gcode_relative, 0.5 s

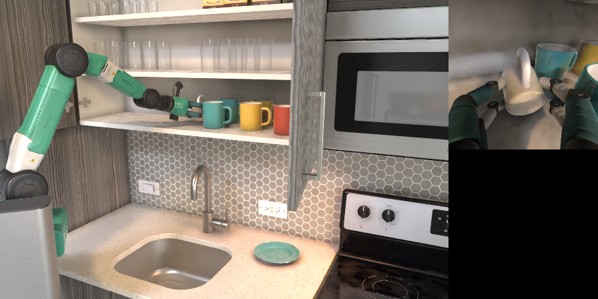R 367 -605 517, 43 -85 -29, -89 -46 5, 49, tips 19 -34 146, 18 31 145, -18 34 146, -18 -32 146. Camera -1166 -230 733, 93 -29 -23, -30 -95 -1

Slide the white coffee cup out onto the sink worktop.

G91 G1 X-53.3 Y65.3 Z0.8 A0.0 B0.0 C-2.0 S34.2
